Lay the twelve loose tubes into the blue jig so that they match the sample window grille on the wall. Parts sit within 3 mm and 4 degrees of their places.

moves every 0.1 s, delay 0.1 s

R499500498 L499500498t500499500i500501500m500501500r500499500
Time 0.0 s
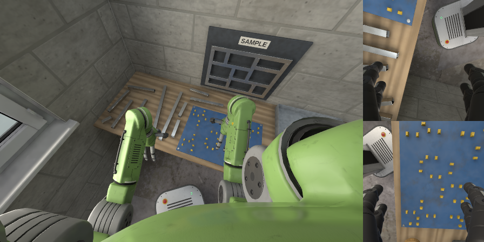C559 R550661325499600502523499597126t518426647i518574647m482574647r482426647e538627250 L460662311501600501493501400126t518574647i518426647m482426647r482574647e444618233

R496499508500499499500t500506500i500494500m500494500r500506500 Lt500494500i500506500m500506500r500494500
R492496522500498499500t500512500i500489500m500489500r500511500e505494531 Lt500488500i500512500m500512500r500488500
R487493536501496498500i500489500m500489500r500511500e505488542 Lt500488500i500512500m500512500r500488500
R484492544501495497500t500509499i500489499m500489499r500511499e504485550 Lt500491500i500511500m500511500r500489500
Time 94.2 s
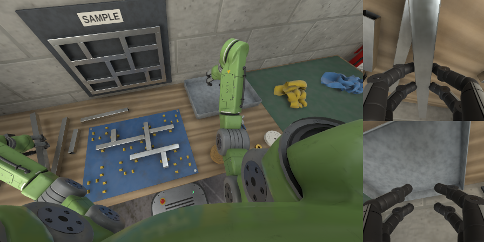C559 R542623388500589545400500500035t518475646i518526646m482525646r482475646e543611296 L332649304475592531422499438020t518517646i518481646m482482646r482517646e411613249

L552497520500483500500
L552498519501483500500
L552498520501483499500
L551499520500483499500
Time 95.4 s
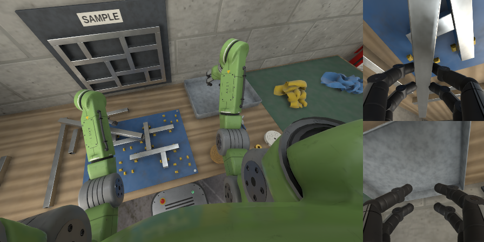C559 R542623388500589545400500500035t518475646i518526646m482525646r482475646e543611296 L395650330460592506484500401020t518517646i518481646m482482646r482517646e441613254

L550501519501483499500
L550502519501483499500
L549501519500483499500
L547501519500484499500
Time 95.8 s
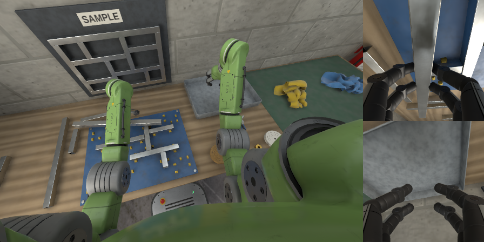C559 R542623388500589545400500500035t518475646i518526646m482525646r482475646e543611296 L416651339460592496508500400020t518517646i518481646m482482646r482517646e445608263

L540501516501487500500
L532501511501490500500
L518500505501494499500
hold
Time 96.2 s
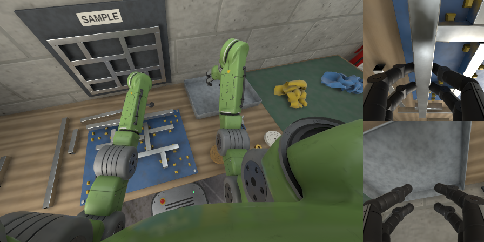C559 R542623387500589545400500500035t518475646i518526646m482525646r482475646e543611295 L432652345461591489526500403020t518517646i518481646m482482646r482517646e451601273

hold
hold
hold
hold
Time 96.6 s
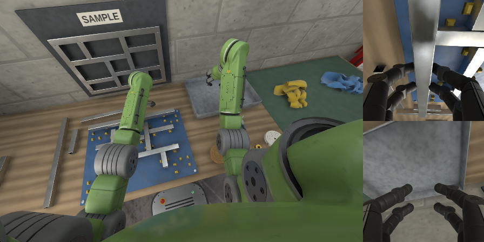C559 R542623387500589545400500500035t518475646i518526646m482525646r482475646e543611296 L432652345462592490527500404020t518517646i518481646m482482646r482517646e451600275

L499498499
hold
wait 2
L499507498
L499514498500501500500
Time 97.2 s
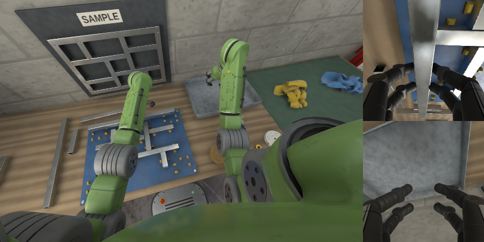C559 R542623387500589545400500500035t518475646i518526646m482525646r482475646e543611295 L432652345462592490527500404020t518517646i518481646m482482646r482517646e451600274

L499515497
L500509497
L501506497
L501505497
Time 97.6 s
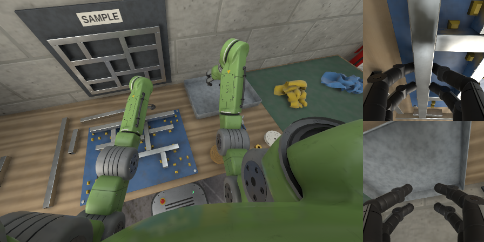C559 R542623387500589545400500500035t518475646i518526646m482525646r482475646e543611295 L432657344462592490526500403020t518517646i518481646m482482646r482517646e451603273

L500506498
L500507498
L500504499
hold
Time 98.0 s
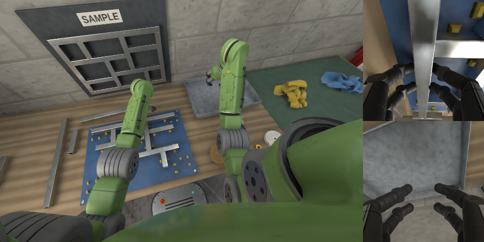C559 R542623387500589545400500500035t518475646i518526646m482525646r482475646e543611296 L432661344462592490526500403020t518517646i518481646m482482646r482517646e451605273

hold
L499501499t500490496i500513496m500515494r500486495
L499502499t500497499i500504499m500505499r500495499
Lt500501500i500499500m500499500r500501500
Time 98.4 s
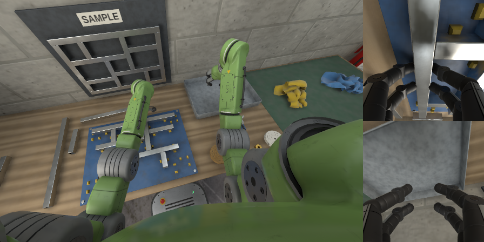C559 R542623388500589545400500500035t518475646i518526646m482525646r482475646e543611296 L432661344462592490526500403020t518517646i518481646m482482646r482517646e451605273

Lt500501500i500499500m500499500r500501500
L499498498t500502500i500498500m500498500r500502500
L500494498t500502500i500498500m500498500r500502500
L500480499t500506500i500495500m500495500r500505500
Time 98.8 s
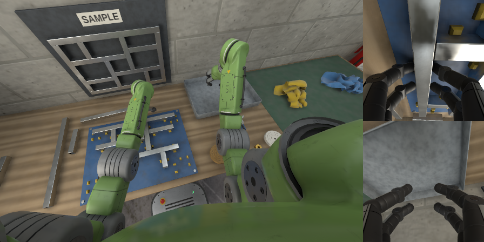C559 R542623388500589545400500500035t518475646i518526646m482525646r482475646e543611296 L432662344462592490526500403024t518519647i518479646m482480647r482519646e451605273

L498469499i500495500r500505500
L489469502i500497500
L477479505499499500500
L464487509t500501500r500501500
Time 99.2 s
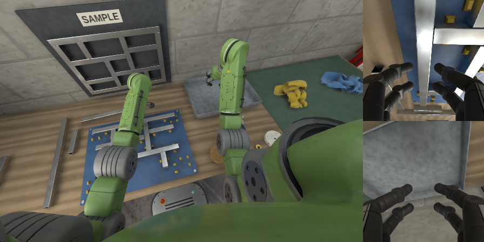C559 R542623388500589545400500500035t518475646i518526646m482525646r482475646e543611296 L430652345462592490526500403034t518525647i518475646m482475647r482524647e450601274

Re500499501 L456493512500498500500r500501500e483501516
L453496513
L453498512501499500500
L453499512501499500500
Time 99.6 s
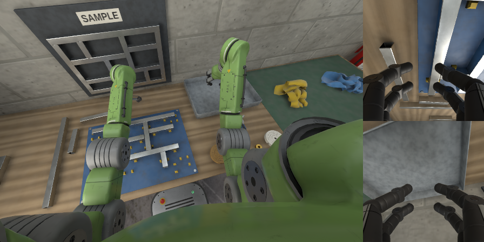C559 R542622388500589545400500500035t518475646i518526646m482525646r482475646e543610295 L413647349463592488528499404035t518526647i518475646m482475647r482525647e444599280

L453502512501498500500
L454503512
L456504512500499501500
L463504510
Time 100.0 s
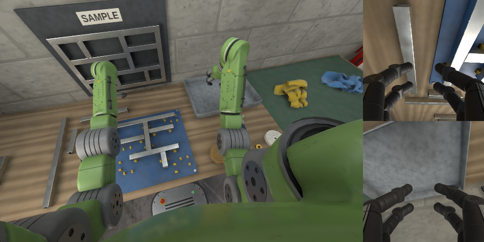C559 R542622387500589545400500500035t518475646i518526646m482525646r482475646e543610295 L393648354464592488530499405035t518526647i518475646m482475647r482525647e434597287

L472504507501499501500
L485502503
L495500500
hold
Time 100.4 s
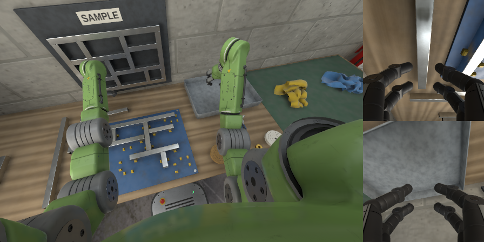C559 R542622387500589545400500500035t518475646i518526646m482525646r482475646e543610295 L381650358463592487532499405035t518526647i518475646m482475647r482525647e428594292

hold
hold
hold
L501500499
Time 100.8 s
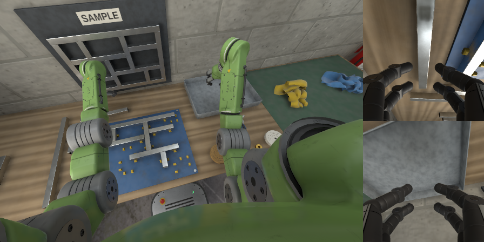C559 R542622387500589545400500500035t518475646i518526646m482525646r482475646e543610295 L381650358463592487532500405035t518526647i518475646m482475647r482525647e428595292

hold
hold
hold
L501513499
L501526499
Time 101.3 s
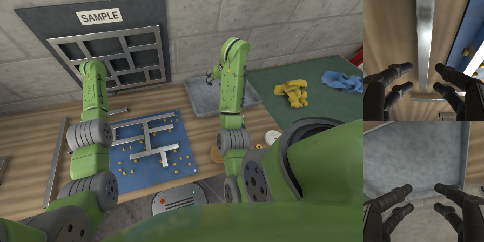C559 R542622387500589545400500500035t518475646i518526646m482525646r482475646e543610295 L381650358463592487532500405035t518526647i518475646m482475647r482525647e428595292

L500528499
L500521499
L500514498
L501510498t500497500i500503500m500503500r500497500
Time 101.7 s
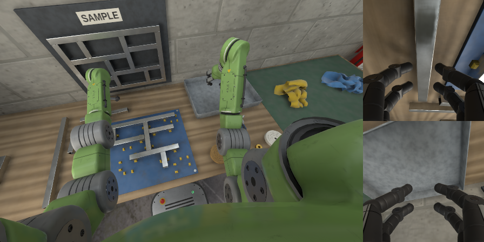C559 R542622387500589545400500500035t518475646i518526646m482525646r482475646e543610295 L381660358463592487532500405035t518526647i518475646m482475647r482525647e428598292

L500506499t500495500i500505500m500505500r500495500
L500503499t500495500m500505500
Lt500495500i500505500m500505500r500495500
Lt500495500i500505500m500505500r500495500
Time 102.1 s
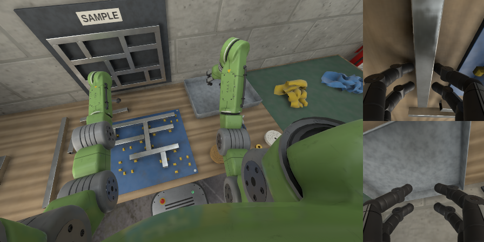C559 R542622387500589545400500500035t518475646i518526646m482525646r482475646e543610295 L381663358463592488532500405028t518521647i518477646m482478647r482522647e428600292

Li500505500
Lt500496499i500505499m500506498r500494498
Lt500487495i500517494m500519492r500482493
Lt500480490i500527487m500529485r500472486
Lt500483492i500523490m500525488r500476489
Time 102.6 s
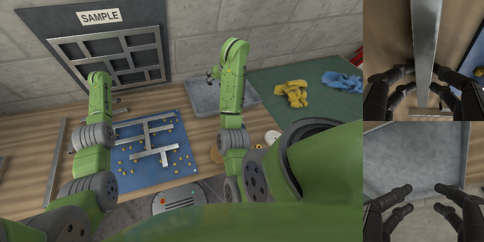C559 R542622388500589545400500500035t518475646i518526646m482525646r482475646e543610296 L381663358463592488532500405020t518518646i518482646m482482646r482518646e428600292

L501495498t500485494i500521491m500523490r500478490
L501487498t500484493i500522490m500525489r500477489
L500473499t500483493i500524490m500526488r500475489
L502464498500501500500
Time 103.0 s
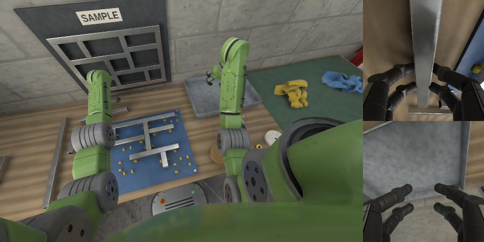C559 R542622387500589545400500500035t518475646i518526646m482525646r482475646e543610295 L381660358463592487532500405019t518517646i518482646m482482646r482517646e429599292

L514468494500504500500t500485494i500521491m500524490r500478490
L529480490500508500500t500483493i500523489m500526488r500476489
L540490486500514500500
L545494484500518500500i500523490
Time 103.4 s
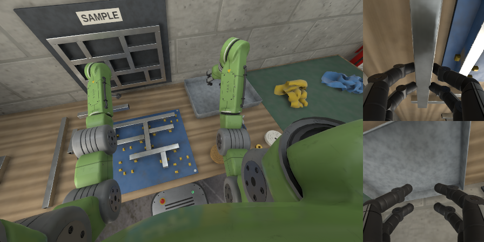C559 R542622387500589545400500500035t518475646i518526646m482525646r482475646e543610295 L389649355462592491523500403019t518517646i518482646m482482646r482517646e432597288

L547497483499519500500
L548497483499520499500
L548498483499520499500
L547499483499520500500
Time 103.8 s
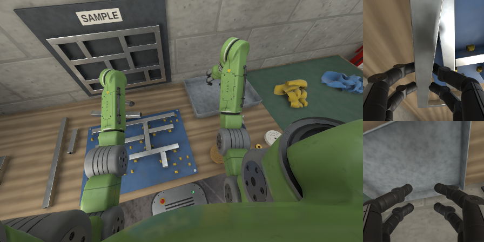C559 R542622387500589545400500500035t518475646i518526646m482525646r482475646e543610295 L409648350461592503495501400019t518517646i518482646m482482646r482517646e442604274

L547500483499520500500
L547500483500520500500
L547500484500520499500
L547501484499519499500
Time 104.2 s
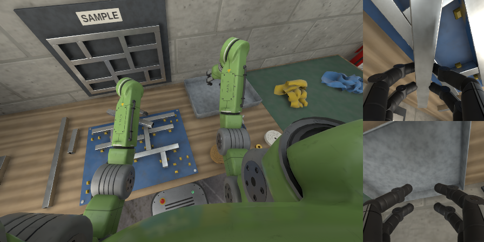C559 R542622388500589545400500500035t518475646i518526646m482525646r482475646e543610296 L429648344463592514466501406019t518517646i518482646m482482646r482517646e449609262

L547501484499519500500
L547501483499520500500
L547501483500520499500
L547502483500520499500
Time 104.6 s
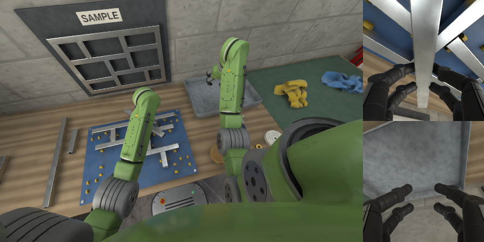C559 R542622388500589545400500500035t518475646i518526646m482525646r482475646e543610296 L449648338468592523441500419019t518517646i518482646m482482646r482517646e453611252

L547502484500520499500
L547502484499520500500
L547502484499520500500
L547503483499521499500
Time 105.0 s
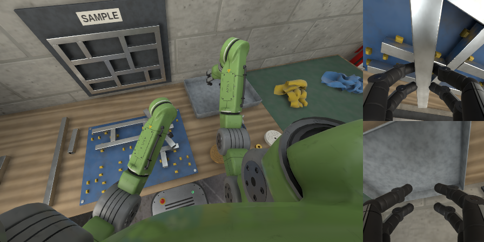C559 R542622388500589545400500500035t518475646i518526646m482525646r482475646e543610296 L469649332476592531420499440019t518517646i518482646m482482646r482517646e454613245

L546503484500520499500
L544503484500519499500
L538502486500516499500
L530501489500513499500
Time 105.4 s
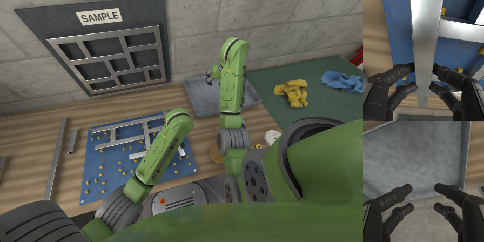C559 R542622388500589545400500500035t518475646i518526646m482525646r482475646e543610296 L488650326486592537407500464019t518517646i518482646m482482646r482517646e456614242

L517501494500508499500
hold
hold
hold
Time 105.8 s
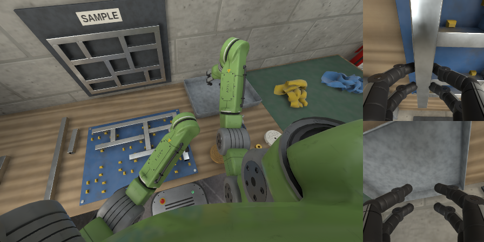C559 R542622388500589545400500500035t518475646i518526646m482525646r482475646e543610296 L495651325490592538404500473019t518517646i518482646m482482646r482517646e457614242

hold
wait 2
L499498498
hold
hold
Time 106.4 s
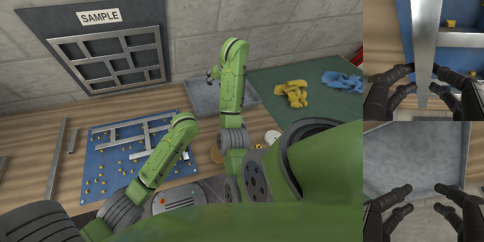C559 R542622388500589545400500500035t518475646i518526646m482525646r482475646e543610296 L494651324490592538404500473019t518517646i518482646m482482646r482517646e456614241

hold
L499508499
L499516499499500500500
Re500499501 L498515500e500509500
L497510500
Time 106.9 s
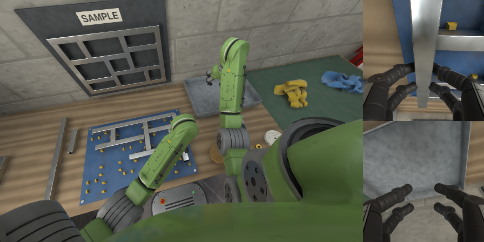C559 R542622388500589545400500500035t518475646i518526646m482525646r482475646e543610296 L494654324490592537404500473019t518517646i518482646m482482646r482517646e456615241

L497506500
L497505500
L498506499
L499507499
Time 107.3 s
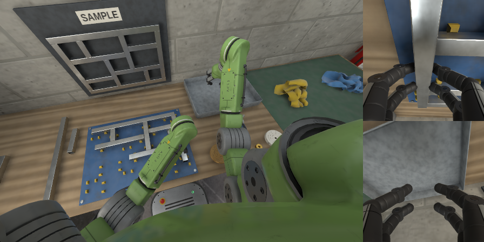C559 R542621388500589545400500500035t518475646i518526646m482525646r482475646e543609296 L493657325490592537404500473019t518517646i518482646m482482646r482517646e456617241

L500505499
hold
hold
hold
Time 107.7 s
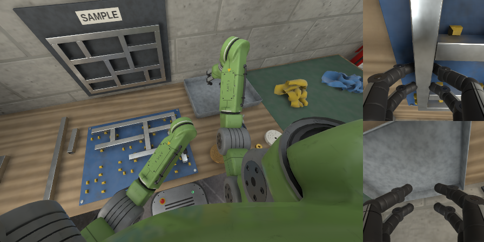C559 R542621388500589545400500500035t518475646i518526646m482525646r482475646e543609296 L493660325490592537404500473019t518517646i518482646m482482646r482517646e456618241

L500500499t500492497i500512496m500513496r500487496
L500501499t500499500i500501500m500501500r500499500
L499501499t500501500i500499500m500499500r500501500
Lt500501500i500499500m500499500r500501500
L499498498t500502499i500498499m500499499r500502499
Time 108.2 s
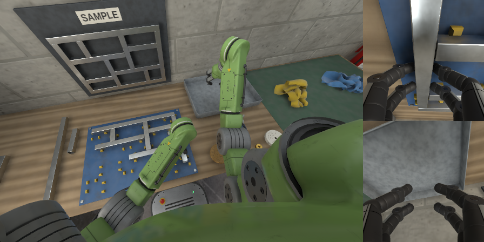C559 R542621388500589545400500500035t518475646i518526646m482525646r482475646e543609296 L493660325490592537404500473023t518519647i518480646m482480647r482519646e455618241

L500494498t500502500i500498500m500498500r500502500
L500480499t500505500i500495500m500495500r500505500
L497469500
L486470505t500504500r500504500
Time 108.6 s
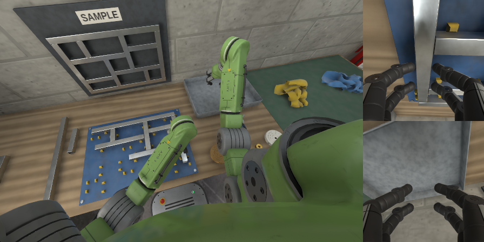C559 R542622388500589545400500500035t518475646i518526646m482525646r482475646e543609296 L493655325490592537404500473029t518523646i518477646m482477646r482522646e456617241

L473478511
L459484515
L451488515
L447491514
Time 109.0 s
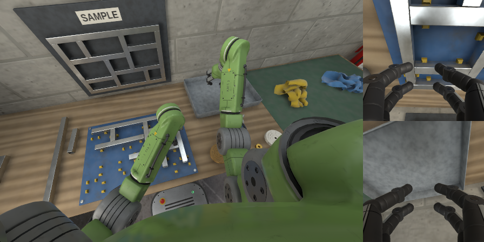C559 R542621388500589545400500500035t518475646i518526646m482525646r482475646e543609296 L480646330490593537404500473034t518525646i518475646m482475647r482525646e454614242

L447493512501499501500
L446494511
L446495510
L446497509500499501500
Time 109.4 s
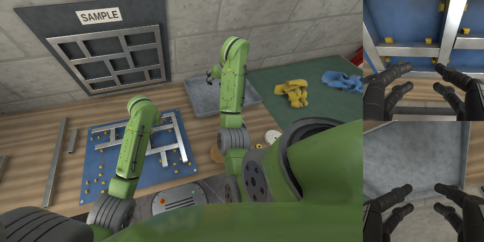C559 R542621388500589545400500500035t518475646i518526646m482525646r482475646e543609296 L458643335490592537404501473035t518525646i518475646m482475647r482525646e451614242

L446497508
L445497507
L445498506
L445499505501499501500
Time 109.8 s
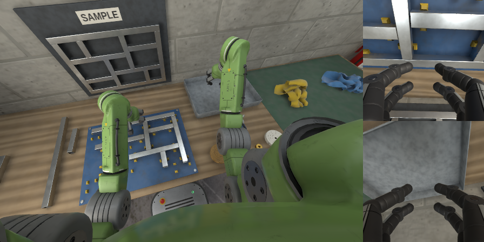C559 R542621388500589545400500500035t518475646i518526646m482525646r482475646e543609296 L434642338490592537404500473035t518525646i518475646m482475647r482525646e447614244

L445499505
L445500504
L445500503
L445500502
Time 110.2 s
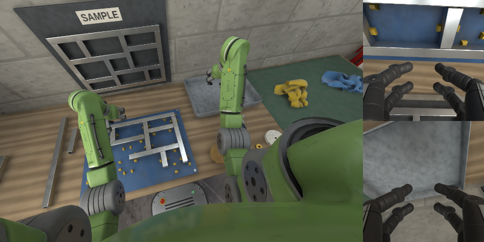C559 R542621388500589545400500500035t518475646i518526646m482525646r482475646e543609296 L411643340489592537404500472035t518525646i518475646m482475647r482525646e442614249

L446501502
L446501501
L445501500
L445501499
